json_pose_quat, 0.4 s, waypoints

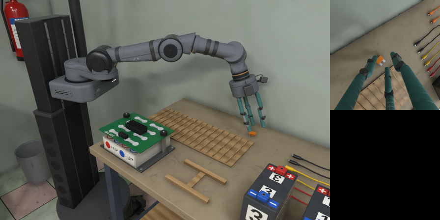R 832 65 46, 39 -6 -92, 91 -14 40, 49. Base. Camera 816 -867 563, -33 82 -46, 93 37 0
{"arm": {"position": [0.832, 0.065, 0.046], "rotation": [0.156, 0.743, 0.637, 0.131], "gripper": 0.049}, "base": [0.000, 0.000, 0.000]}

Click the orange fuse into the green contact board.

{"arm": {"position": [0.836, 0.065, 0.020], "rotation": [0.157, 0.743, 0.636, 0.136]}}
